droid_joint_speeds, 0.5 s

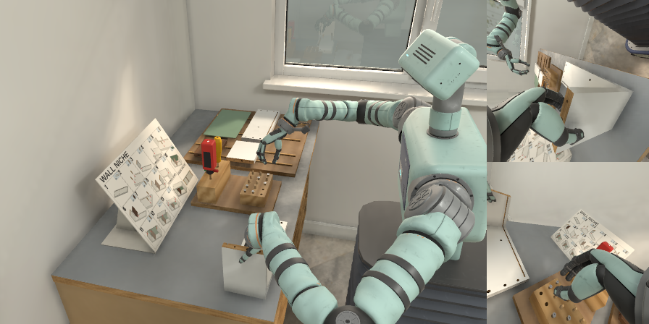R joints 33 64 -22 116 88 -70 44, 484 -221 192, 0 26 -97, 91 40 11, 19, tips 13 23 105, 20 55 105, 5 56 105. L joints 44 66 -42 118 93 -62 -36, 468 186 148, 49 6 -87, 7 99 11, 34, tips 12 -16 104, 20 -63 105, 6 -61 105. Torso joints 272. Base. Camera 268 936 912, 22 -82 -52, -97 -25 -2

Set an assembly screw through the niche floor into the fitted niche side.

[0.00, 0.00, 0.00, 0.00, 0.00, 0.00, 0.00, 0.76, 0.000, 0.000, 0.000, 0.000, 0.000, 0.000, 0.000, 0.000, 0.000, 0.05, 0.03, 0.01, 0.02, 0.06, -0.03, 0.03, 0.59, 0.000, -0.003, 0.001, 0.000, 0.003, -0.001, 0.000, 0.000, 0.000, 0.000, 0.000, 0.000, 0.000]
